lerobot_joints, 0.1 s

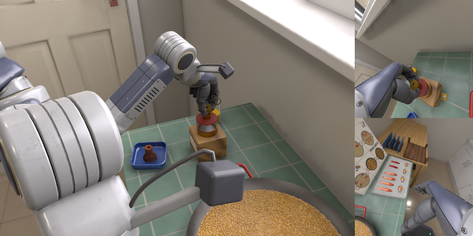R joints -54 83 65 108 -97 -87 44, 459 -257 279, 25 18 -95, -2 -98 -19, 96, tips 15 -12 123, 21 106 124, 4 106 125, -13 107 122, -28 104 102. L joints -18 42 35 91 -48 -93 29, 537 346 152, 0 -1 -100, -48 -88 1, 19, tips 16 -31 123, 24 -65 125, 5 -66 125, -9 -40 62, -21 -39 57. Torso joints 571. Base. Camera 481 -351 633, -3 81 -58, 100 -3 -8
{"right_j1.pos": -54.5, "right_j2.pos": 82.8, "right_j3.pos": 65.4, "right_j4.pos": 107.6, "right_j5.pos": -97.4, "right_j6.pos": -87.3, "right_j7.pos": 44.0, "right_grip.pos": 100, "right_thumb_x.pos": 14.9, "right_thumb_y.pos": -12.0, "right_thumb_z.pos": 123.1, "right_index_x.pos": 21.1, "right_index_y.pos": 105.6, "right_index_z.pos": 124.2, "right_middle_x.pos": 3.9, "right_middle_y.pos": 106.3, "right_middle_z.pos": 125.3, "right_ring_x.pos": -12.6, "right_ring_y.pos": 106.7, "right_ring_z.pos": 121.6, "right_little_x.pos": -28.1, "right_little_y.pos": 104.4, "right_little_z.pos": 102.2, "left_j1.pos": -17.9, "left_j2.pos": 42.2, "left_j3.pos": 35.1, "left_j4.pos": 91.1, "left_j5.pos": -47.9, "left_j6.pos": -92.6, "left_j7.pos": 28.6, "left_grip.pos": 20, "left_thumb_x.pos": 16.2, "left_thumb_y.pos": -31.0, "left_thumb_z.pos": 123.4, "left_index_x.pos": 24.0, "left_index_y.pos": -65.0, "left_index_z.pos": 125.2, "left_middle_x.pos": 5.3, "left_middle_y.pos": -65.9, "left_middle_z.pos": 124.6, "left_ring_x.pos": -9.4, "left_ring_y.pos": -40.0, "left_ring_z.pos": 62.3, "left_little_x.pos": -20.8, "left_little_y.pos": -39.4, "left_little_z.pos": 56.5, "t1.pos": 571.0, "forward.pos": 0.0, "left.pos": 0.0, "turn_left.pos": 0.0}

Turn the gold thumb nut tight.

{"right_j1.pos": -54.5, "right_j2.pos": 82.8, "right_j3.pos": 65.5, "right_j4.pos": 107.6, "right_j5.pos": -97.4, "right_j6.pos": -87.2, "right_j7.pos": 44.1, "right_grip.pos": 100, "right_thumb_x.pos": 14.9, "right_thumb_y.pos": -12.0, "right_thumb_z.pos": 123.1, "right_index_x.pos": 21.1, "right_index_y.pos": 105.6, "right_index_z.pos": 124.3, "right_middle_x.pos": 3.9, "right_middle_y.pos": 106.3, "right_middle_z.pos": 125.3, "right_ring_x.pos": -12.6, "right_ring_y.pos": 106.7, "right_ring_z.pos": 121.6, "right_little_x.pos": -28.1, "right_little_y.pos": 104.3, "right_little_z.pos": 102.2, "left_j1.pos": -13.0, "left_j2.pos": 38.3, "left_j3.pos": 36.5, "left_j4.pos": 98.1, "left_j5.pos": -26.5, "left_j6.pos": -90.1, "left_j7.pos": -0.8, "left_grip.pos": 5, "left_thumb_x.pos": 18.2, "left_thumb_y.pos": -58.0, "left_thumb_z.pos": 112.4, "left_index_x.pos": 21.0, "left_index_y.pos": -47.0, "left_index_z.pos": 119.2, "left_middle_x.pos": 5.3, "left_middle_y.pos": -50.9, "left_middle_z.pos": 118.6, "left_ring_x.pos": -9.5, "left_ring_y.pos": -40.1, "left_ring_z.pos": 60.9, "left_little_x.pos": -20.8, "left_little_y.pos": -39.4, "left_little_z.pos": 54.5, "t1.pos": 571.1, "forward.pos": -0.2, "left.pos": -0.1, "turn_left.pos": 0.0}
